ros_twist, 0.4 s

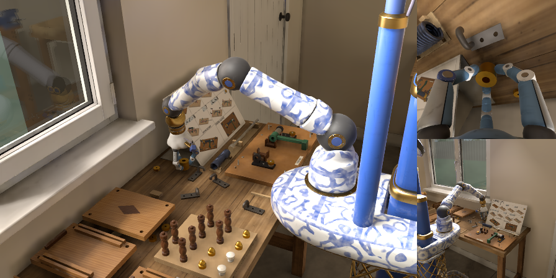R 617 -43 39, -1 -15 -99, 83 55 -9, 34, tips 0 -24 147, 22 13 147, -22 13 146. Base. Camera -153 1141 893, 43 -77 -47, -88 -46 -5

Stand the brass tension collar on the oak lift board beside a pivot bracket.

twist: {linear: {x: -0.043, y: 0.077, z: 0.105}, angular: {x: 0.00, y: 0.00, z: 0.00}}
gripper: {position: 0.018}
thumb: {thumb_x: 0.000, thumb_y: 0.005, thumb_z: -0.001}
index: {index_x: -0.007, index_y: -0.007, index_z: -0.005}
middle: {middle_x: 0.009, middle_y: -0.004, middle_z: -0.003}
cmd_vel: {linear: {x: 0.000, y: 0.000}, angular: {z: 0.000}}
